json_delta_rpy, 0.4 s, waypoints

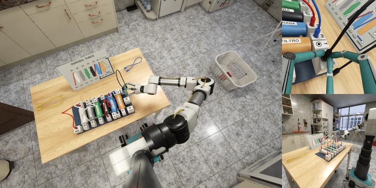R 515 -88 84, 58 61 -53, 71 -70 -3, 7, tips 0 -17 199, 5 5 196, -4 5 196. Base. Camera 42 -32 1121, 32 -16 -93, -44 -90 0

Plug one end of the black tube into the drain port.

{"arm": {"position": {"x": -0.5, "y": -3.0, "z": -0.4}, "rotation": {"roll": -0.7, "pitch": 0.4, "yaw": -0.1}, "grip": 0.39, "thumb": {"thumb_x": 0.0, "thumb_y": 44.7, "thumb_z": -24.1}, "index": {"index_x": -33.7, "index_y": -26.9, "index_z": -25.0}, "middle": {"middle_x": 30.4, "middle_y": -25.9, "middle_z": -22.3}}}
